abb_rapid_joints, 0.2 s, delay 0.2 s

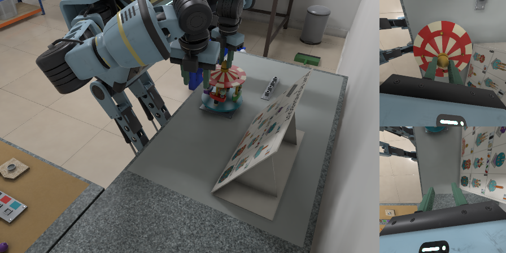R joints 124 64 -76 98 -67 106 -59, 454 -344 1129, -6 25 -97, 98 18 -2, 42. L joints 131 14 -102 107 -76 78 164, 403 1 998, 1 0 -100, 96 -27 1, 27. Torso joints 435. Base. Camera 741 -928 1549, -35 66 -66, 88 47 0
T_ROB_R: MoveAbsJ [123.8,64.2,-75.6,98.1,-67.2,106.4,-59.4], vmax, fine, tool0;
T_ROB_R: g_MoveTo 42.0;
T_ROB_L: MoveAbsJ [130.9,13.8,-102.1,106.9,-76.1,77.8,164.1], vmax, fine, tool0;
T_ROB_L: g_MoveTo 26.7;
Set_torso [435.0];
Set_base [0.0,0.0,0.0];

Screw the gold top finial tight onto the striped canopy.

T_ROB_L: MoveAbsJ [129.1,14.2,-100.2,107.0,-77.5,79.7,141.4], vmax, fine, tool0;
T_ROB_L: g_MoveTo 0.1;
Set_base [0.1,-0.1,0.0];
